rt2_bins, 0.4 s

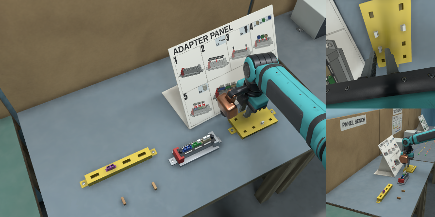R 621 -94 44, 0 0 -100, -99 -12 0, 20. Camera 124 390 965, 54 -20 -82, -34 -94 0

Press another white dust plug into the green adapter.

0 128 129 125 128 128 128 209
